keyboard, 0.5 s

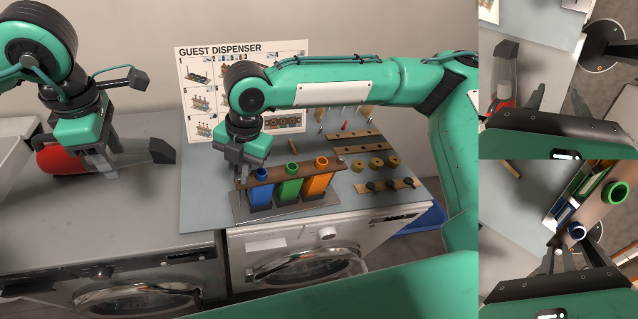R 1 409 302, -6 99 -12, 88 -1 -47, 17. L -232 318 271, 0 100 0, 22 0 -97, 54. Base. Camera 569, 0 76 65, 100 0 0

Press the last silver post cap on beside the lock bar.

R> r3 x9
